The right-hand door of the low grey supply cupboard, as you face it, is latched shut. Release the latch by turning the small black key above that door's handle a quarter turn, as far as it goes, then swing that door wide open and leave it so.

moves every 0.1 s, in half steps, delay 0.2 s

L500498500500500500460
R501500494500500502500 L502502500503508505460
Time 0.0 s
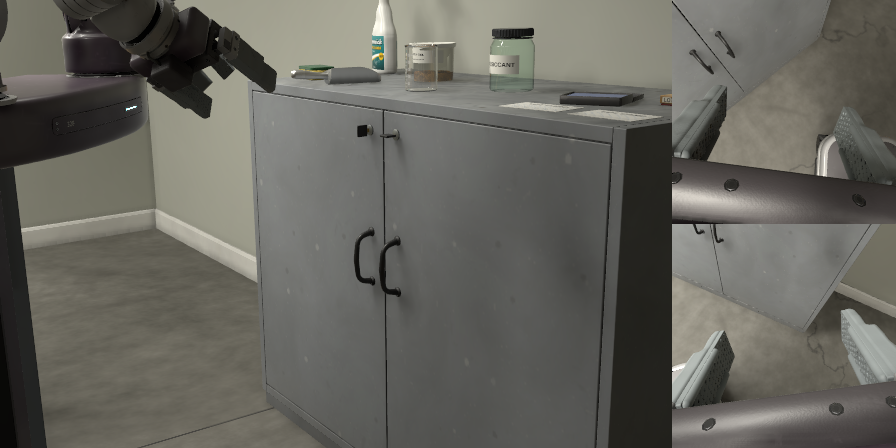C514 R469526515557558559582468453094e412429493 L446531635564576492473512405094e409424612

R501500484497502505500 L504508499507518514463
R502500474492502508500 L506514499512532529500
R501502466489502512500 L508518500517546543500
R504502454484504515500 L507520504524552550500
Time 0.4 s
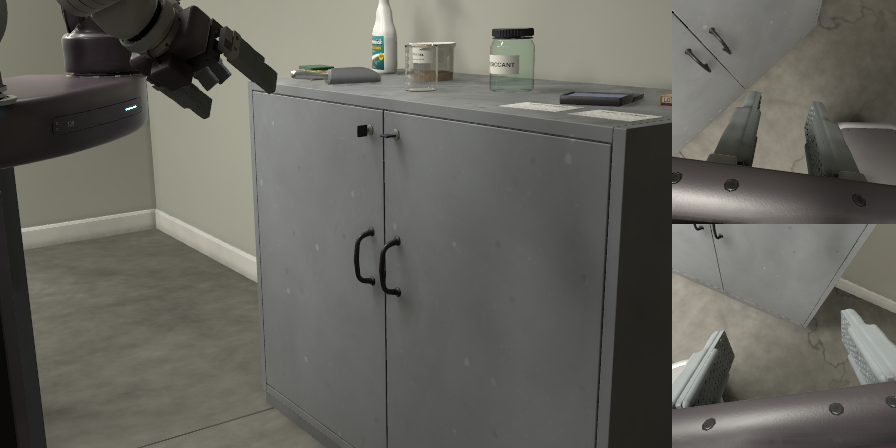C514 R470526513556560557582469452094e411429493 L447532635558581489463513408040e410423612

R505502442480506518500 L508522508532552552500
R504502435477506522500 L513520513540544544500e534498485
R504504433475508521500 L520520519545534528500e528504484
R505502429471510518500 L534522524547526508500e525510489
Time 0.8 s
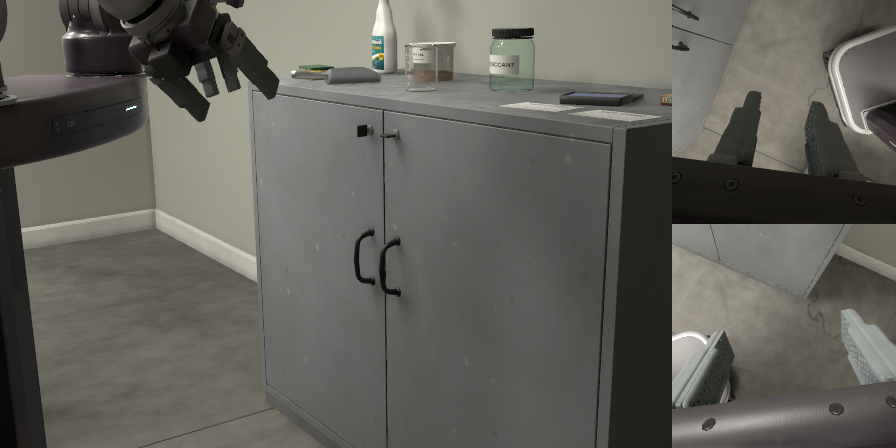C514 R470527503549573548584473454094e410426492 L449537637521597492429509431040e417421611

R506500428468512515500e495490503 L558532527543516483500e530524503
R504502425466516515500e501486504 L577540533538510465500e541538519
R507500424466518513500e506488501 L582542536537506461500
R509498422467518509500e506492501 L587540533535508461500
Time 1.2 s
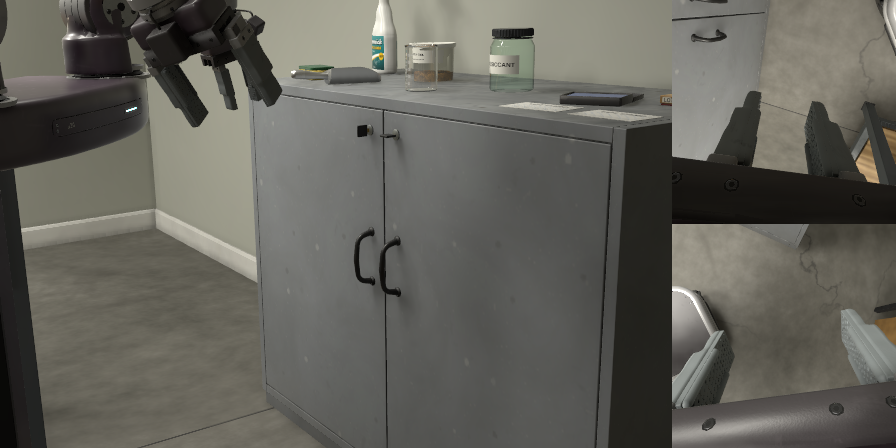C514 R471528488542586528584475453094e409424493 L459543642522596520419529449040e424424610

R509498420468520507500e506498499 L586540537541508464500
R507498422471522504500 L585540541545510465500
R509498422471522500500 L585538543547508461500
R508496426474520496500e507500495 L587534542545506455500e574632527
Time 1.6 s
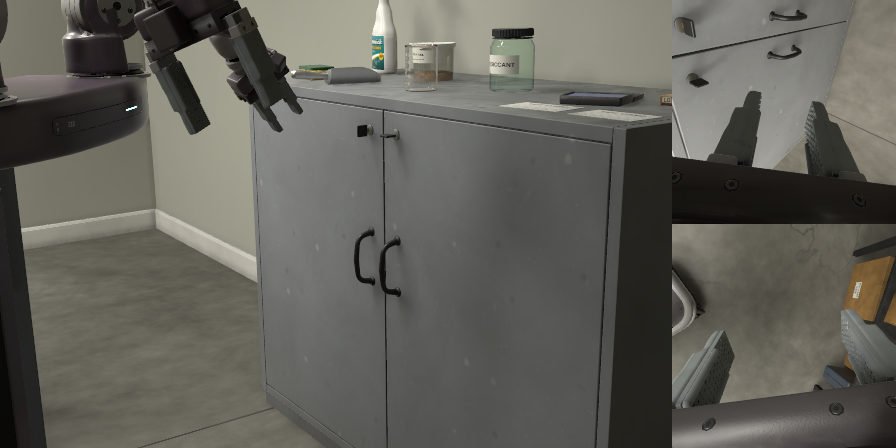C514 R473527471538593502579469448094e410422493 L478552650547578542428561467040e439436618

R507496432479518493500 L588532540537504443500
R504496437483516492500 L580526536528504430500
R503498449487514493500 L565520529518506428500
R502498462489512494500 L548514523512508435500
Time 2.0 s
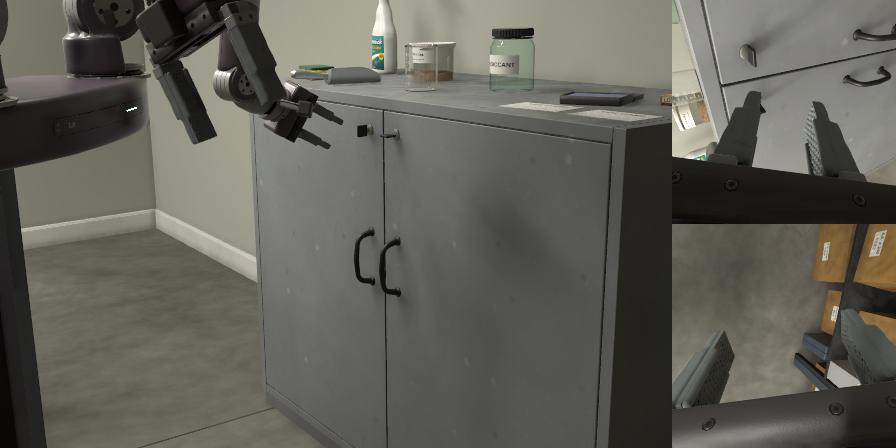C514 R475527456539590482571458443094e412422491 L498559658572541556456589491040e455462624

R500498471493508494500 L527508516507506450500
R498498479495504495500 L510504510505504468500
L500502508503502484500
hold
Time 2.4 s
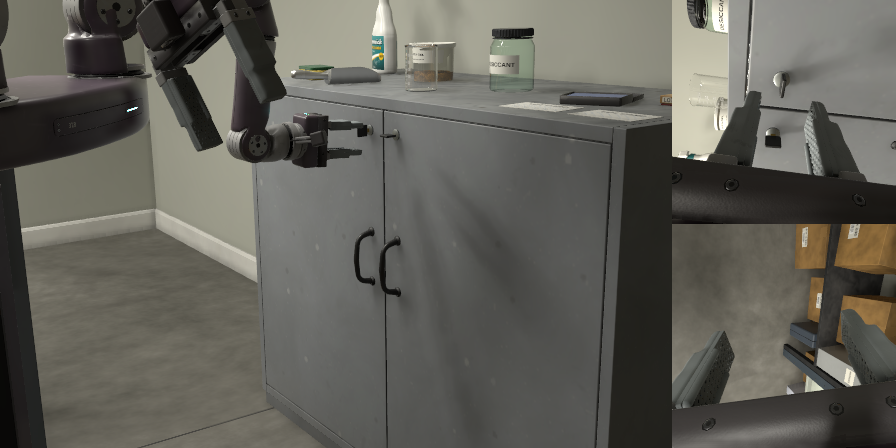C514 R477526449542587474565451441094e413423489 L509561661584504553496600499040e460489630

hold
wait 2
R496498499
L496496499
R495498497
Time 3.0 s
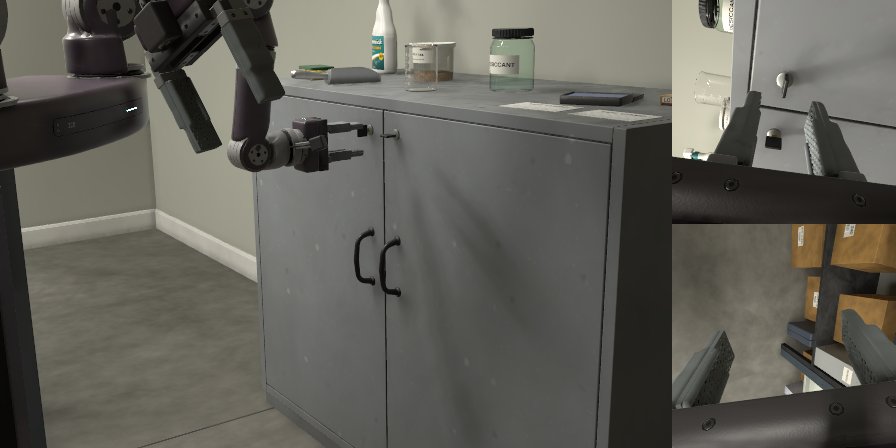C514 R476526448542586473564450442094e413423489 L509562662585500553500600500040e459493631

R497498497
hold
hold
L510498510
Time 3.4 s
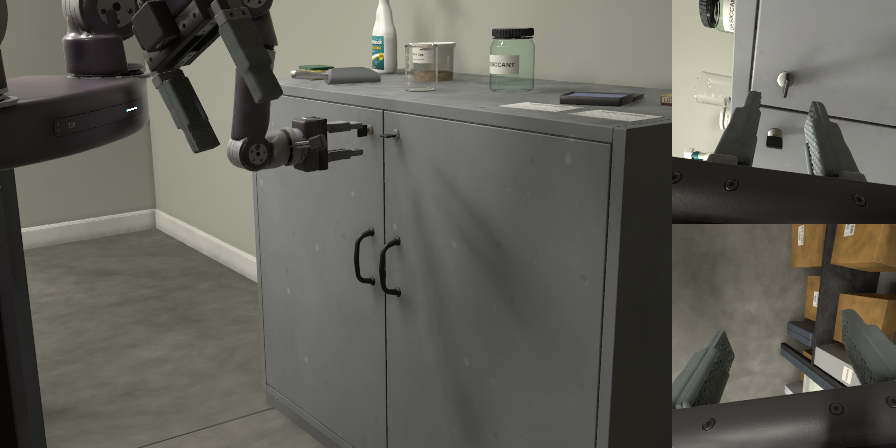C514 R476526448542586473564450442094e413423489 L509561662585500553500600500040e459493631

L523500524
L539500535
L549502539
L549500537
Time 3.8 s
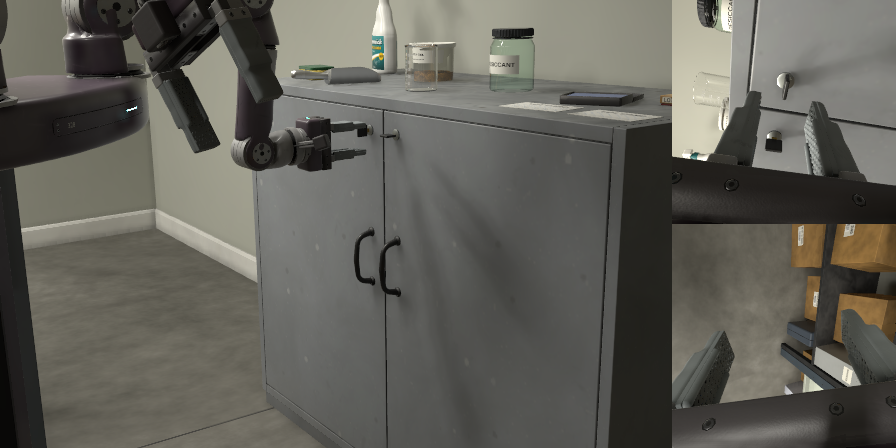C514 R476526448542586473564450442094e413423489 L511562664585500553500600500040e460493632

L542498532
R496498499 L536496524
L527496518
L514498509
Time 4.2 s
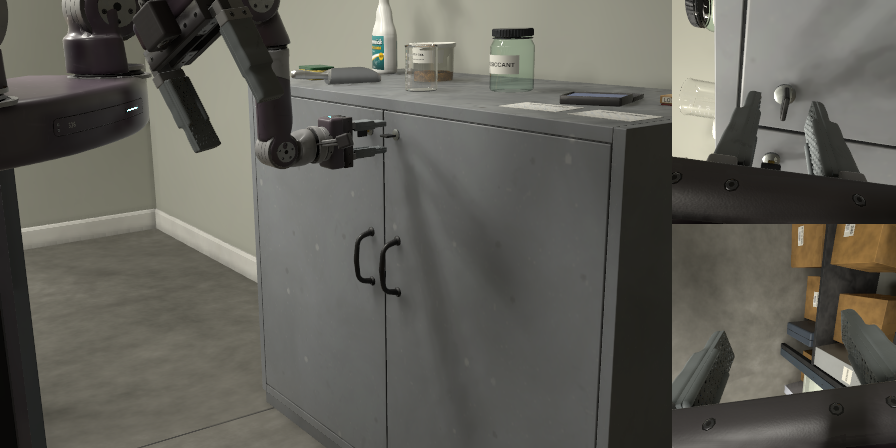C514 R476526448542586473564450442094e413423489 L521562672585500553500600500040e462495634

hold
L498496500
hold
hold
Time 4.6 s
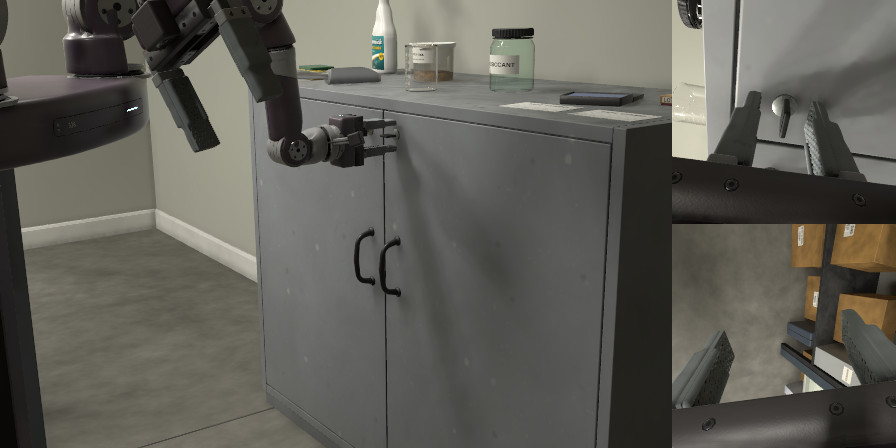C514 R476526448542586473564450442094e413423489 L525562675585500553500600500040e463496634

hold
L498498500500500500460
hold
hold
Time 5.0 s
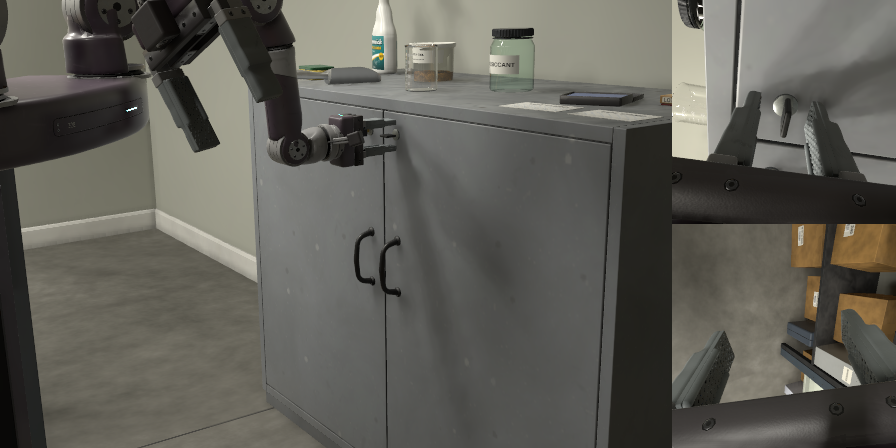C514 R476526448542586473564450442094e413423489 L525562675585500553500600500038e463495634

hold
L498496500516500510500
L498496500543500526500
L498496500570500544500
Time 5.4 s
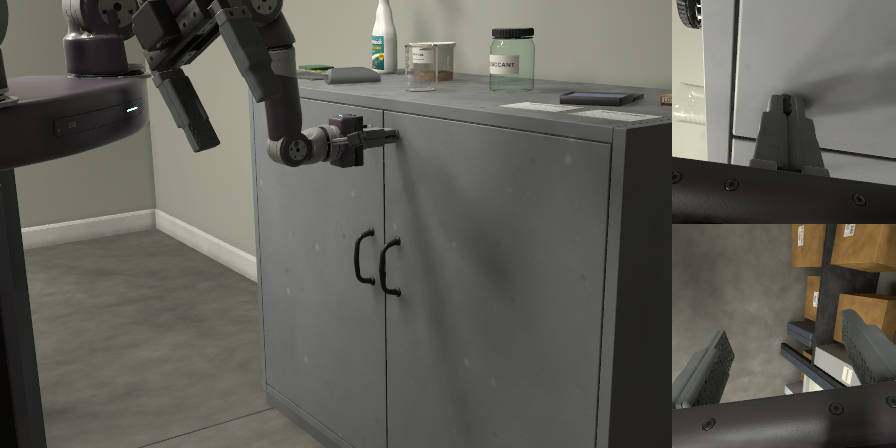C514 R476526448542586473564450442094e413423489 L525563675585500553499600501005e463496634

L498496500588500556500
L498496500597500560500
L498496500599500561500
L498496500594500557500
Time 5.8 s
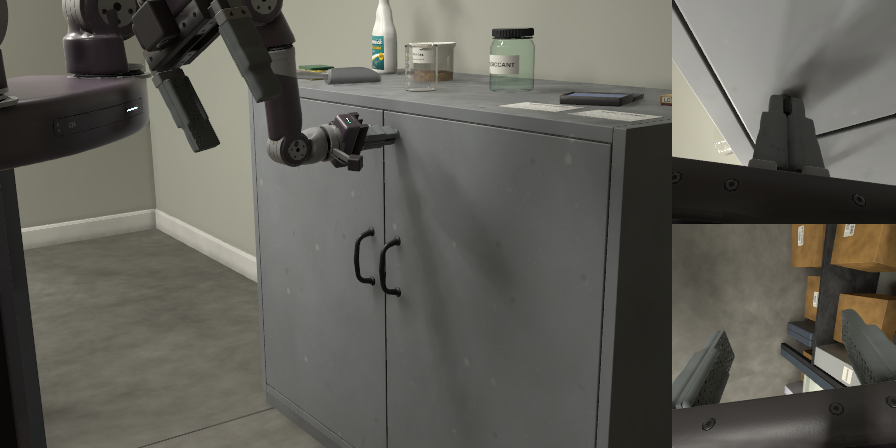C514 R476526448542586473564450442094e413423489 L525562675585500553469581550005e463495634

L498498500583500551500
L498498500568500544500
L498498500550500532500
L498498502533500519500
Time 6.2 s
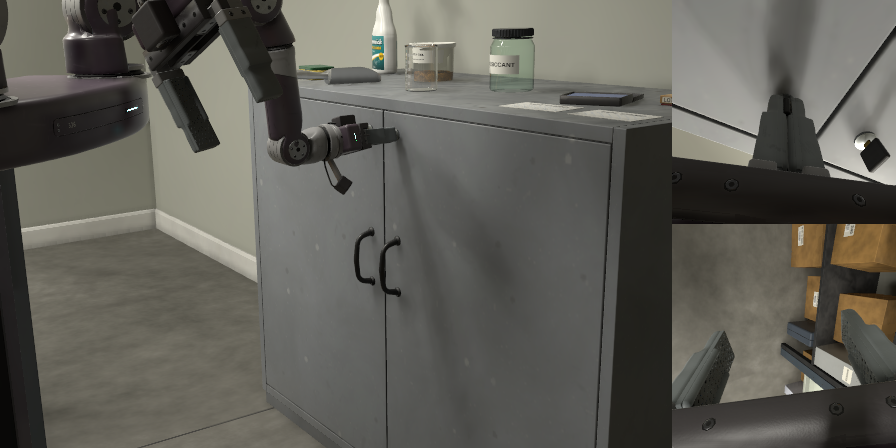C514 R476526448542586473564450442094e413423489 L525562675585500553448520583005e463495634

L498498502516500510500
hold
hold
L498498500500500500500
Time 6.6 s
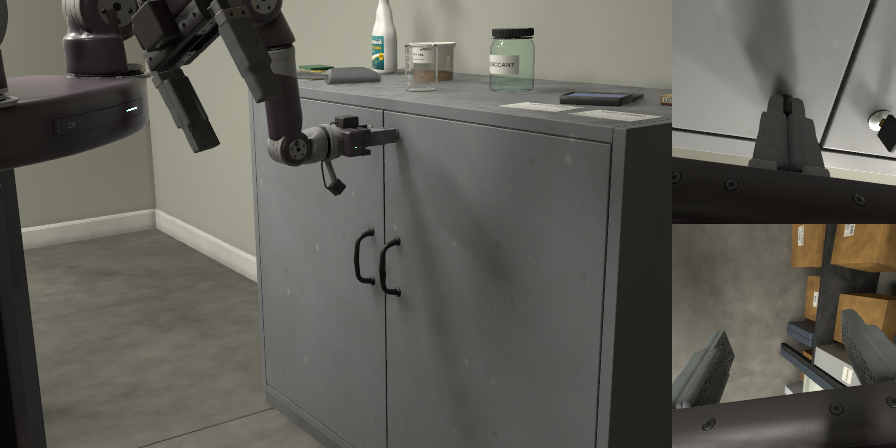C514 R476526448542586473564450442094e413423489 L525562675585500553447498585005e463495634

hold
hold
hold
L498498500500500500500
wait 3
L498498500500500500535
hold
hold
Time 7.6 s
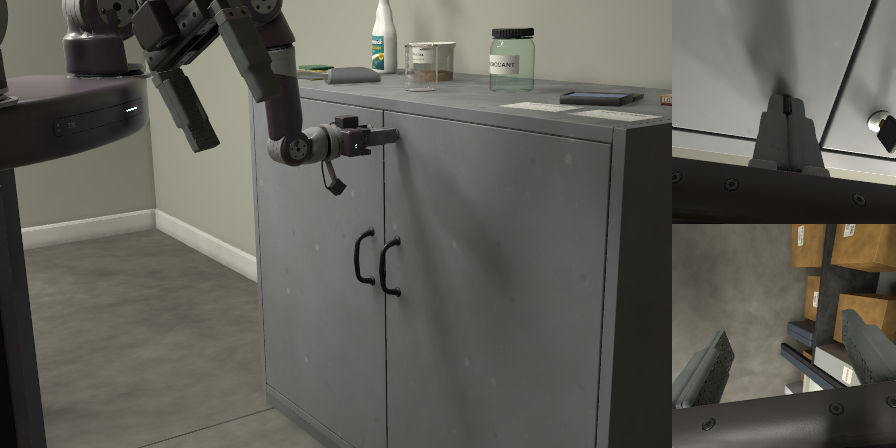C514 R476526448542586473564450442094e413423489 L525562675585500553447499585005e463495634

hold
hold
L485496493504500501500
L465498480506500501500
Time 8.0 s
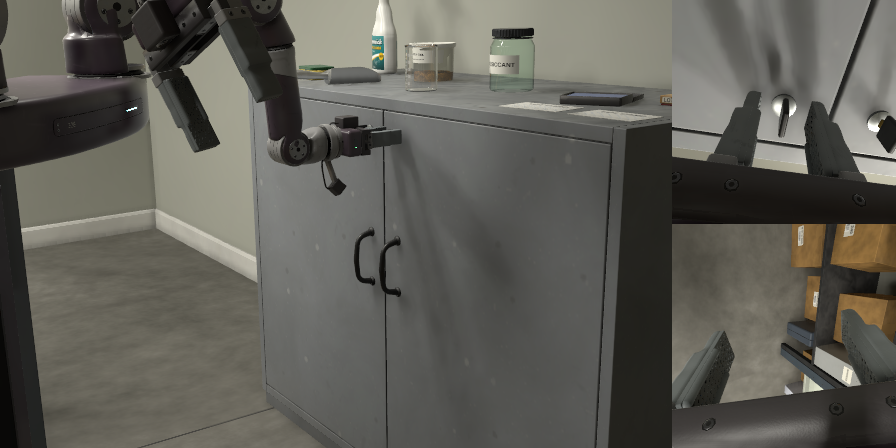C514 R476526448542586473564450442094e413423489 L525562675585501553447499585040e463495634

L447516470498500508500
L437546462489500520500
L448586468478498536500
L471622483467498548500
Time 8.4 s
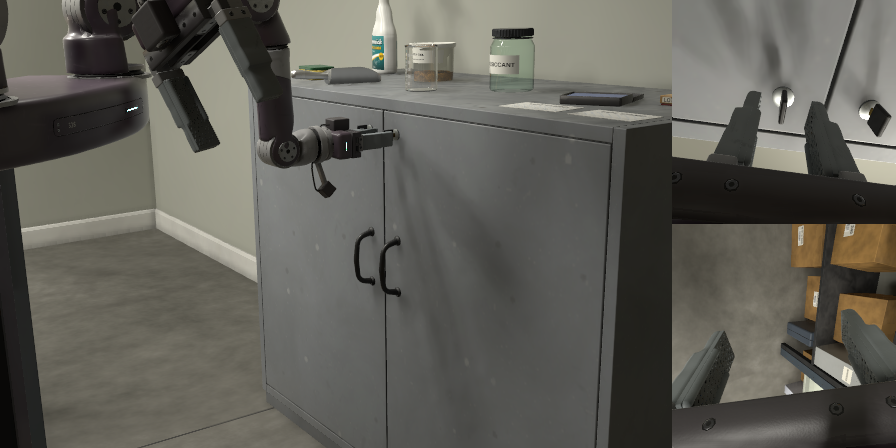C514 R476526448542586473564450442094e413423489 L519564671585502553447497585040e461494633

L489642494461498557500
L493644494458500560500
L495638495461500557500
L497632497464498553500
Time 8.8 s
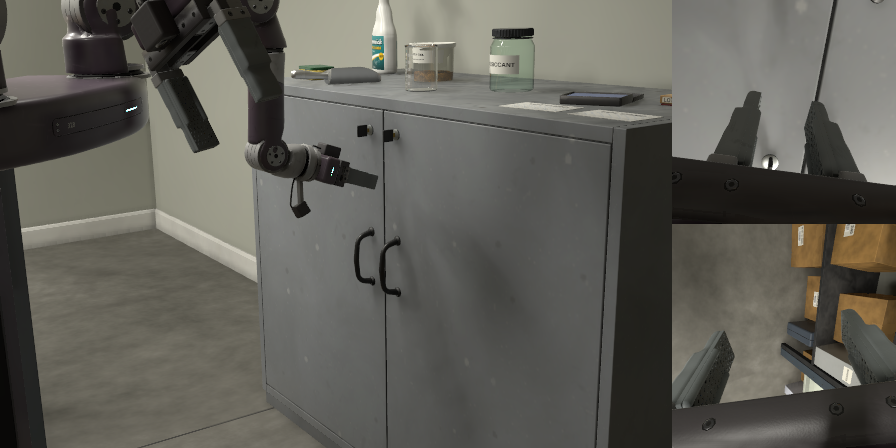C514 R476526448542586473564450442094e413423489 L513587667577539550447498585040e462496634

L506616501470498545500
L517598508477500532500
L526578514486500517500
L531562519494500509500
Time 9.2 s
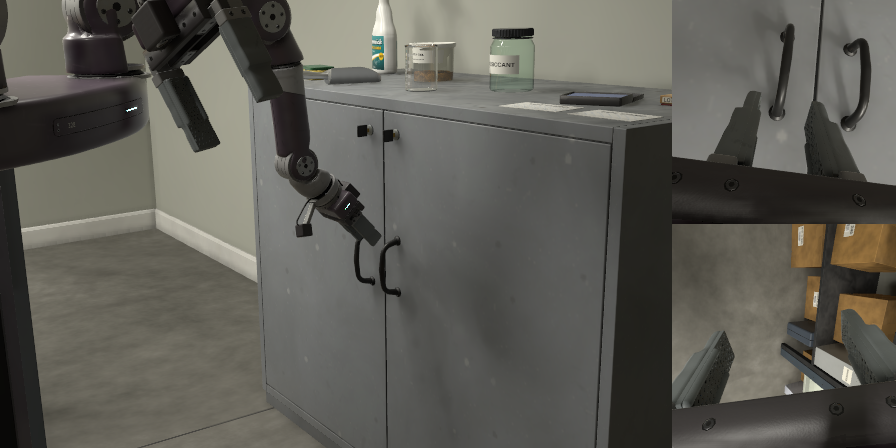C514 R476526448542586473564450442094e413423489 L513615667556575536447499585040e467505636

L531550519
L527538516
L520522511
L509506506
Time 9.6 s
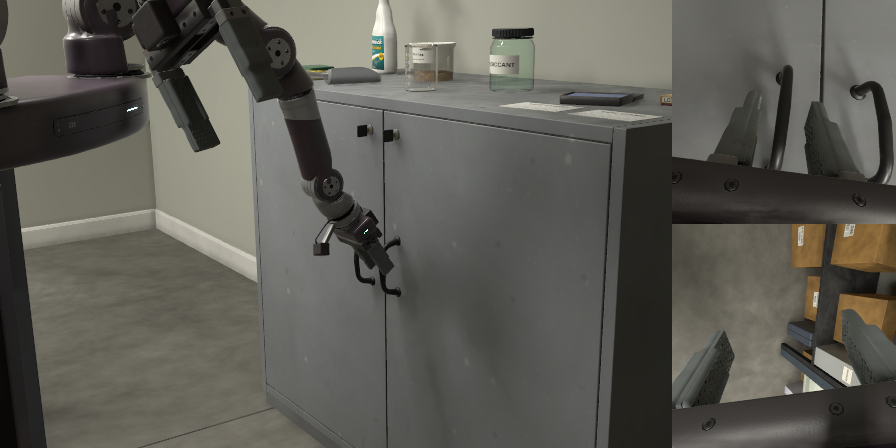C514 R476526448542586473564450442094e413423489 L519631671548582530447500585040e467520636

hold
L498496500
hold
hold
